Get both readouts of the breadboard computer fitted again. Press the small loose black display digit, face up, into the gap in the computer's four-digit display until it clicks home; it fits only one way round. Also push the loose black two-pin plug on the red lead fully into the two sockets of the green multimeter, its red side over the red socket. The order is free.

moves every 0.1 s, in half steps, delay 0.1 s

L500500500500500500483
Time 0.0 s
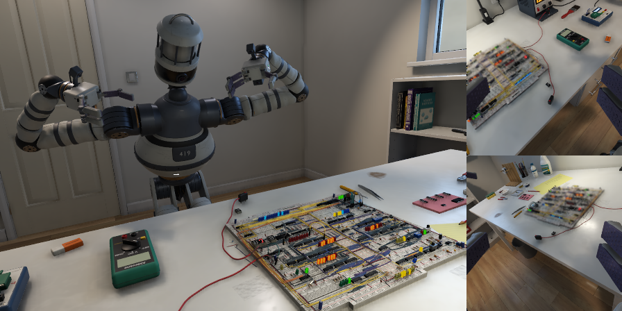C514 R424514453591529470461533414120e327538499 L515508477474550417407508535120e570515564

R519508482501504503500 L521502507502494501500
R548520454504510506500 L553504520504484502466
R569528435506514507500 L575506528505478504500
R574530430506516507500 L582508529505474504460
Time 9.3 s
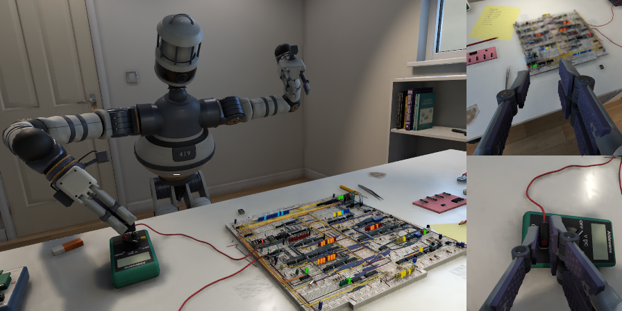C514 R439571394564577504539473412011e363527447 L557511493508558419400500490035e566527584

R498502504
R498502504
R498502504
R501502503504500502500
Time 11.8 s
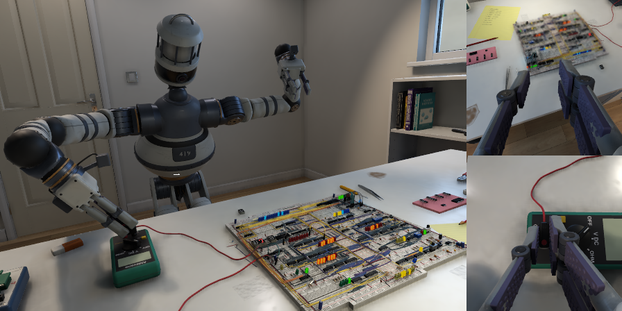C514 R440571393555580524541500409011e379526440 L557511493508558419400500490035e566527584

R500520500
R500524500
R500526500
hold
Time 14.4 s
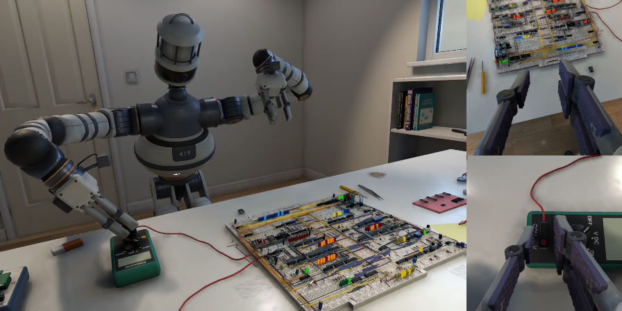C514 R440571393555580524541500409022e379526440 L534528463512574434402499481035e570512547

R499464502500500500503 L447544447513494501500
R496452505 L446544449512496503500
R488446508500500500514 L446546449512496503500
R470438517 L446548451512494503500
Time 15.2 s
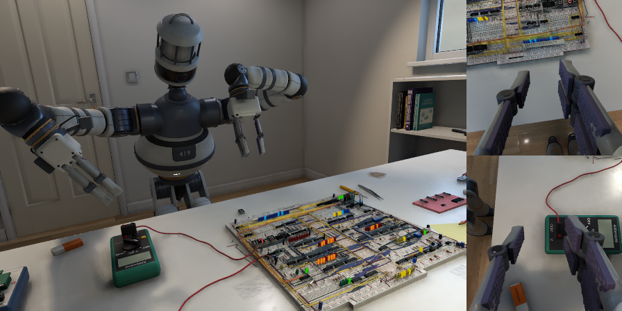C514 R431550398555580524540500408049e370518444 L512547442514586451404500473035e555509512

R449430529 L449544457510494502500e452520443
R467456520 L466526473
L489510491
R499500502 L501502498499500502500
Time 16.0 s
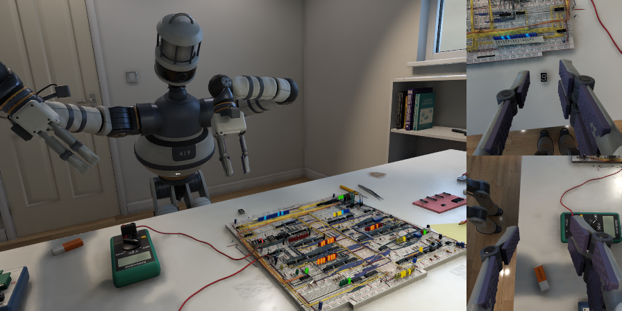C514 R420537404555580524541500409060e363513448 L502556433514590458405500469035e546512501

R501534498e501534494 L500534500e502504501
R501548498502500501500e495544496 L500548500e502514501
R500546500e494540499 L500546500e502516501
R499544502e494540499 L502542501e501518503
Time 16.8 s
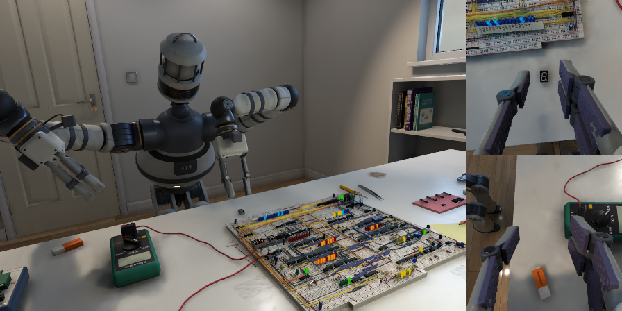C514 R421552404555580525541500409060e362528447 L502572434513590458405500469035e546517501

hold
hold
L500502500
L500502500500500500493
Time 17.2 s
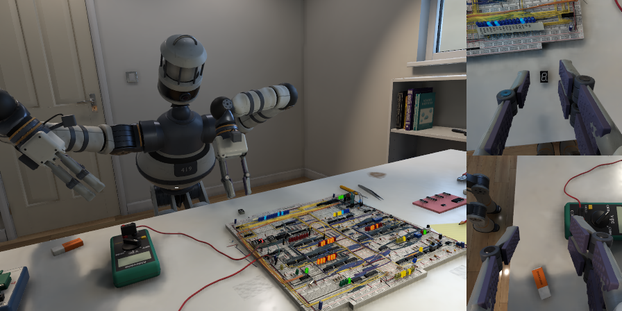C514 R421552404555580525541500409060e362528447 L502571433514589458405500469035e545516502

R500500500 L501516498
L502534496500498500490
L502540496
L501534498500498500500
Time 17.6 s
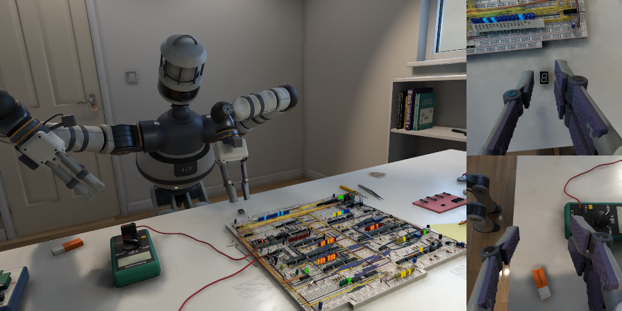C514 R421552404555580525541500409060e362528447 L502575433514589458405500469025e545517501

L500526500
L500522500
L500514500
hold
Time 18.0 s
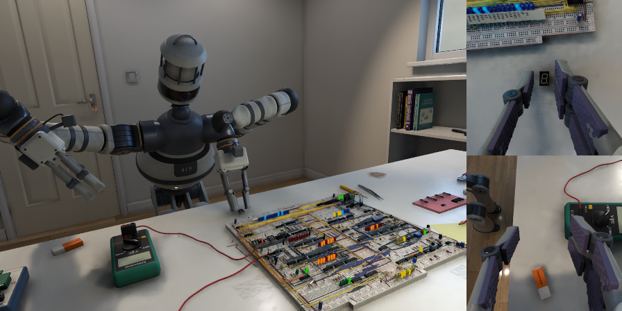C514 R421552404555580525541500409060e362528447 L502581433514589458405500468025e546520500

hold
L500504500498500508500
L503502499498500514475
L503502499499500513500
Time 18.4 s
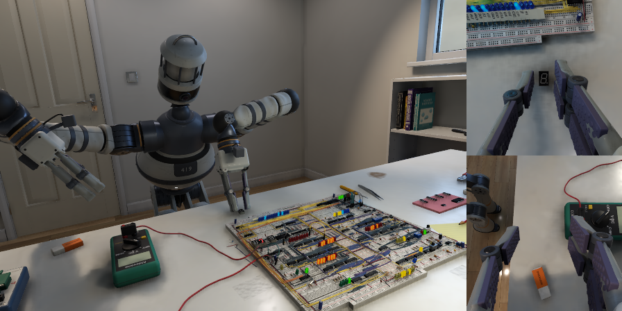C514 R421552404555580525541500409060e362528447 L502581433511590457405496468025e547521500

hold
hold
hold
hold
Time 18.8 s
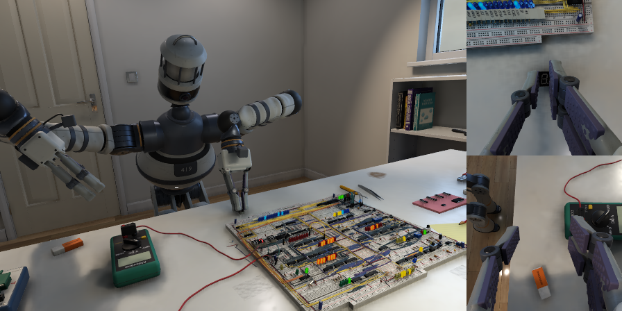C514 R421552404555580525541500409060e362528447 L502581433508590457406492468011e549522502

hold
hold
L501474498
L503448493
L505442485
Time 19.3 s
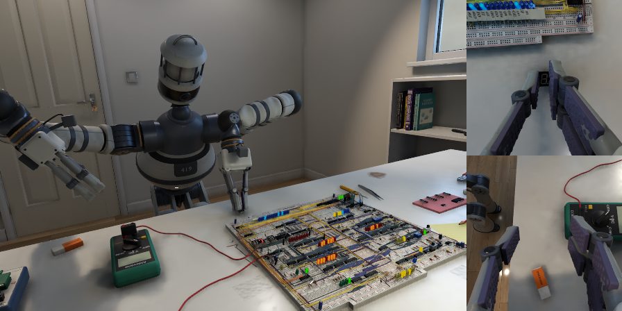C514 R421552404555580525541500409060e362528447 L503579432508590456406493468011e549521502

L507454470501498498500
L511472448
L514488425499496497500
L518498413498494495500
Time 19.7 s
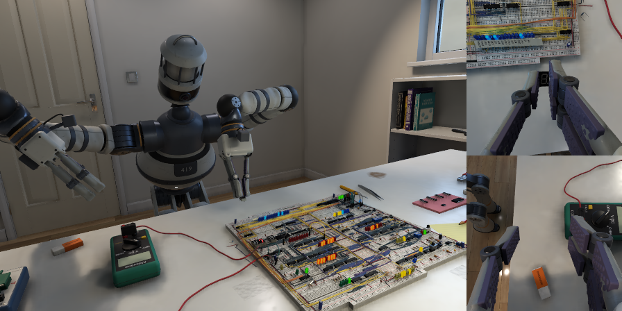C514 R421552404555580525541500409060e362528447 L504569426508590458406493467011e545518500

L518504413498494495500
L518508418497494497500
L518512427497496497500
L519520440497498497500
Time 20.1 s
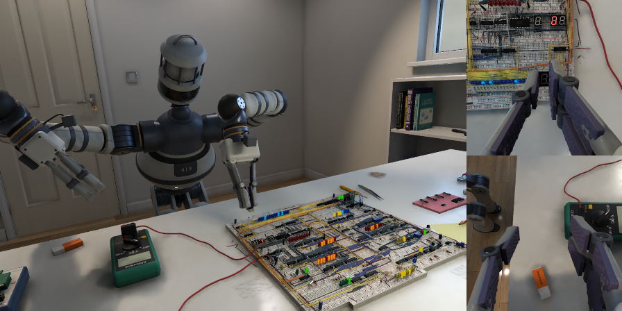C514 R421552404555580525541500409060e362528447 L508570408512590459407496463011e534521491

L516526457
L509520476
L504508491
hold
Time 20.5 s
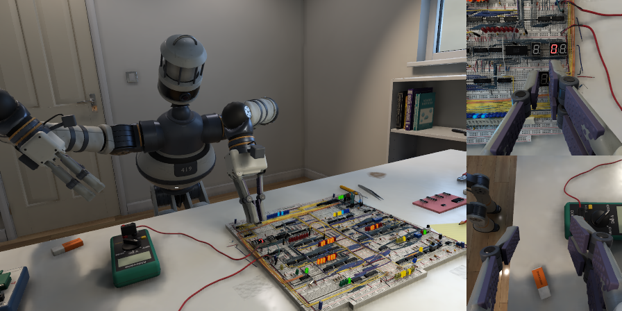C514 R421552404555580525541500409060e362528447 L511574399514590459407497462011e527526486

hold
L504502486499500502500
L510504474498500505500
L511504467497500507500
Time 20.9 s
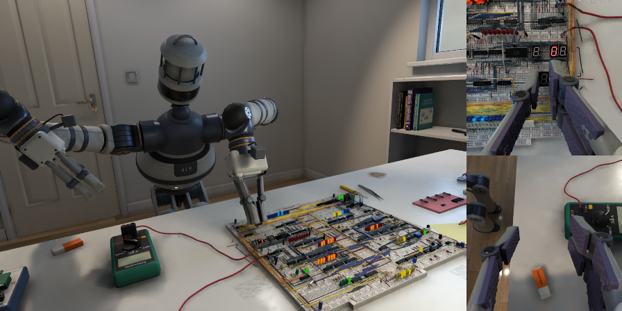C514 R421552404555580525541500409060e362528447 L511574398513590458407496462011e526527486

L511502467495500506500
L511504472496498505500
L508506477
L504506486499500502500
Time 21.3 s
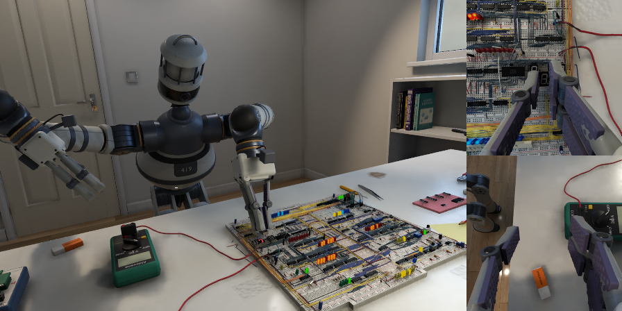C514 R421552404555580525541500409060e362528447 L514575392509590456408491462011e520530483

L502506492
L502506496
hold
L500504500
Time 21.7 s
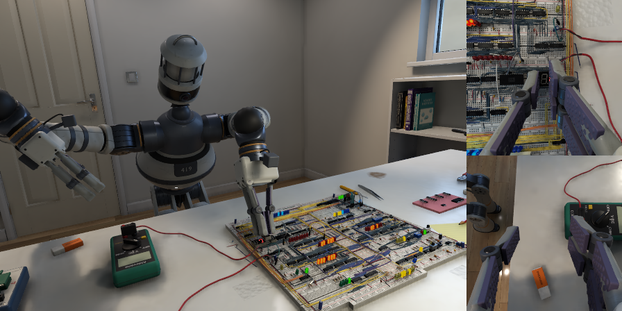C514 R421552404555580525541500409060e362528447 L514576390508590456408490462011e517532482

hold
L502502501
L504502502
hold
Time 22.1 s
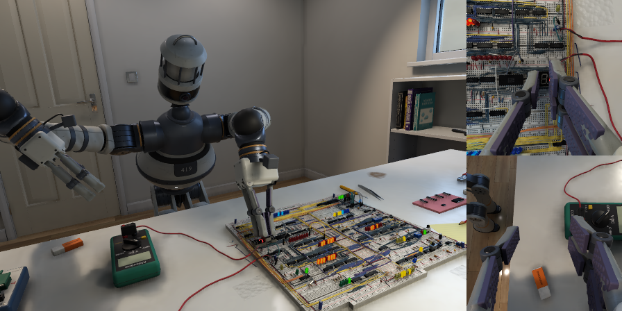C514 R421552404555580525541500409060e362528447 L514577390508589456408490462011e517532482

L504502502
hold
L504502502
L502502501502500496500
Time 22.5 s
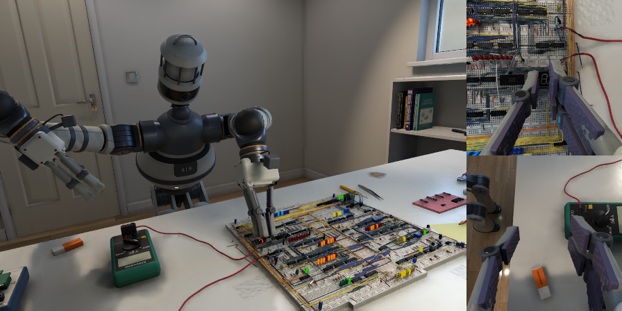C514 R421552404555580525541500409060e362528447 L515577390508589456408490462011e518532482

L502502501503500493500
L500502500504498491500
L500502500503498493500
L500500500502500495500
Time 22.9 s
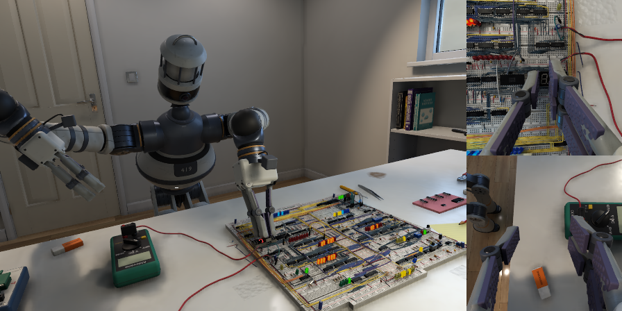C514 R421552404555580525541500409060e362528447 L514577390511590457408493462011e515533481

L502500501
hold
L502500501
L502500501500500500510
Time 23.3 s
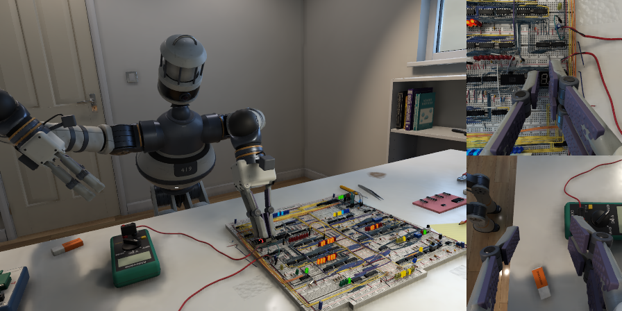C514 R421552404555580525541500409060e362528447 L514577390513590458408496462011e512533481

L502500501500500500506
hold
hold
hold
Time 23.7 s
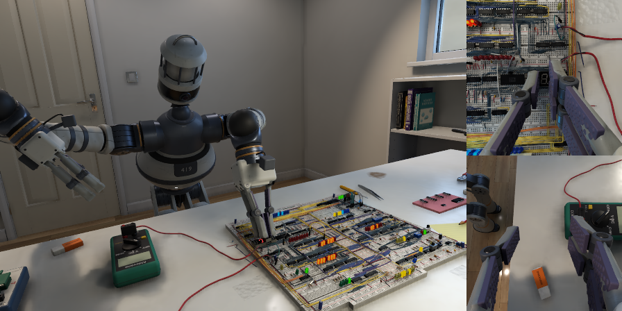C514 R421552404555580525541500409060e362528447 L514577390513590458408495462011e513533481

hold
hold
L498490499
L501480498498502499492
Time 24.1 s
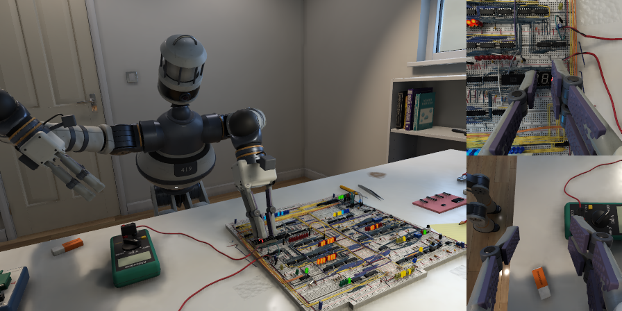C514 R421552404555580525541500409060e362528447 L514577390513590458408496462017e513533481

L503484493488510501500
L508492488479520503492
L509496489474526504500
L507498490474526504500
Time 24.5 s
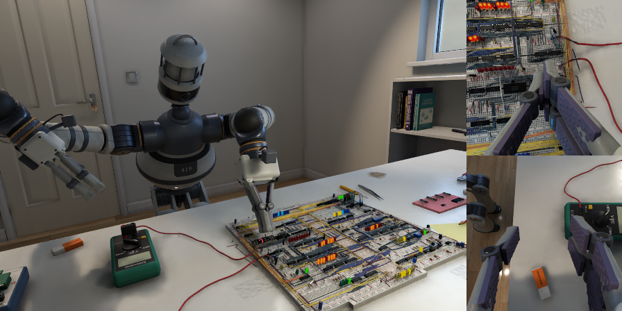C514 R421552404555580525541500409060e362528447 L516574388508585449404492472000e521531483

L503504495482518505500
L502512496492508503500
L501512498
L500512500
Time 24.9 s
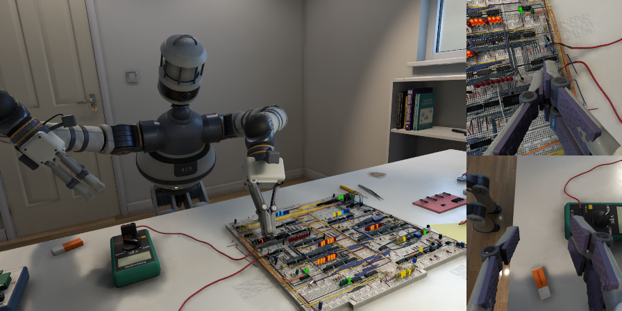C514 R421552404555580525541500409060e362528447 L516575387501579439402488483000e532532487

L500510500
L500510500
L500514500
L500518500
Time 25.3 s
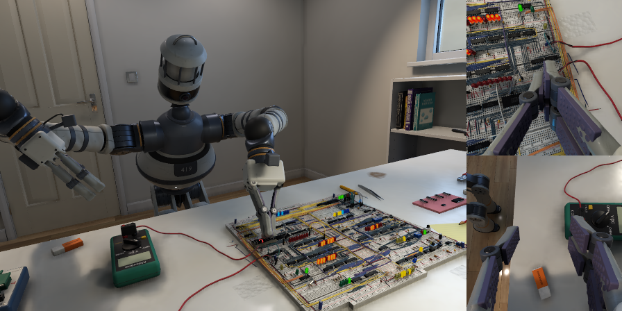C514 R421552404555580525541500409060e362528447 L516576387501579439402488483000e533533487

L501520498
L500524500
hold
hold
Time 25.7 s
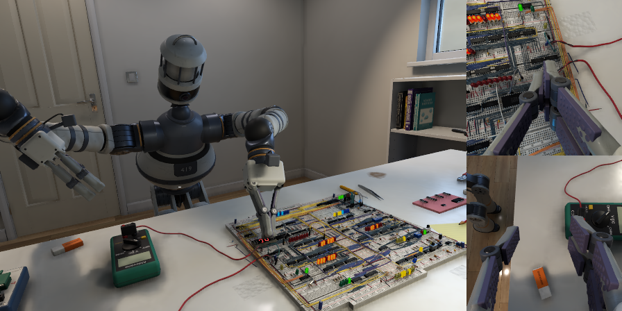C514 R420552405555580525541500409060e362528447 L516577387500579438402487483000e533533488

hold
L501502498
L500478500503500499510
L495450511
L489430528500500500526
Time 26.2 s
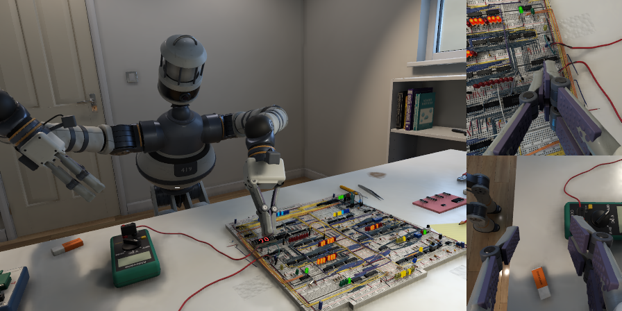C514 R421552404555580525541501409060e362528447 L516574387501579439402487483000e533532487

L492432547500500496500
L493438563500498491540
L495442577499496488536
L496444582499496488530
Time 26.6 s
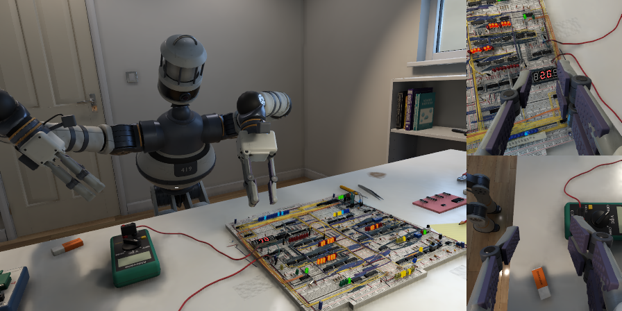C514 R421552404555580525541500409060e362528447 L514560398505578438402492482042e539522494

L497446584499496488500
L497450578501498489500
L499468550501498494500
hold
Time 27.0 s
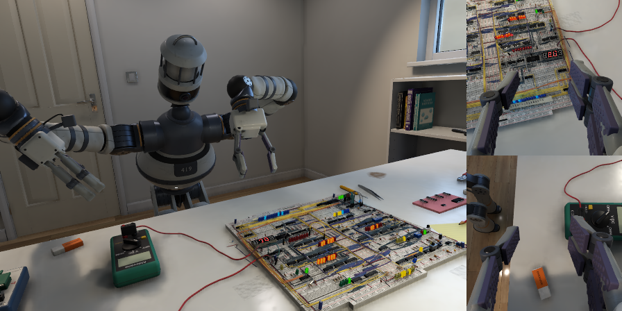C514 R421552404555580525541500409060e362528447 L514549414512576436402499480060e546512505

hold
L500502500
hold
hold
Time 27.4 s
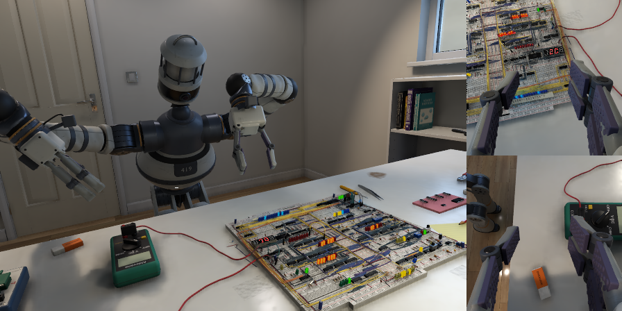C514 R421552404555580525541500409060e362528447 L513548416513576437402499480060e546511506

hold
hold
hold
hold
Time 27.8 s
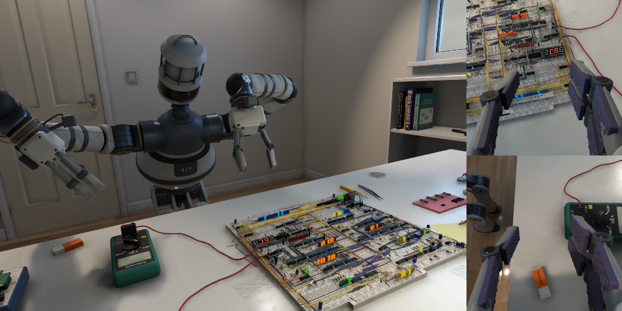C514 R421552404555580525541500409060e362528447 L514548416513577437402499480060e546511506

hold
hold
hold
